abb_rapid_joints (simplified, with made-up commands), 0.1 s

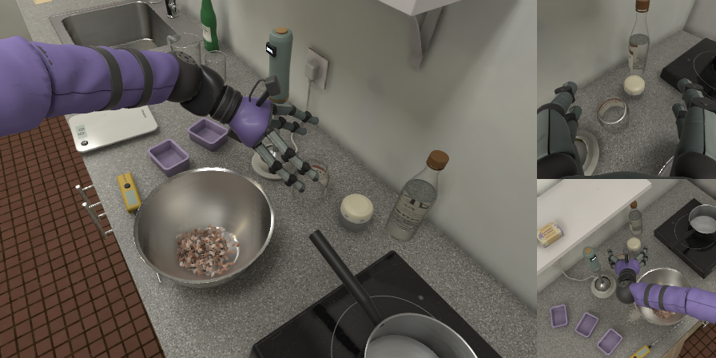R joints -59 58 1 59 111 -57 13, 601 533 1006, 85 -9 -53, -11 -99 0, 126, tips 18 -71 147, 18 74 147, -18 73 147, -18 -73 147. Torso joints 541. Camera 518 82 1432, 3 67 -75, 100 -2 2
MoveAbsJ [-59.0,58.1,0.8,58.8,111.2,-56.8,13.4], v10, fine, tool0;
g_MoveTo 126.1;
Set_thumb [18.0,-71.2,147.5];
Set_index [18.4,73.6,146.8];
Set_middle [-18.4,72.9,146.9];
Set_ring [-18.4,-72.9,146.6];
Set_torso [540.9];

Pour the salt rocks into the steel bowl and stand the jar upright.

MoveAbsJ [-59.3,54.2,0.5,64.2,110.7,-56.5,15.1], v300, fine, tool0;
Set_thumb [18.0,-73.9,147.3];
Set_index [18.4,74.4,147.0];
Set_middle [-18.4,73.7,147.0];
Set_ring [-18.4,-73.8,146.7];
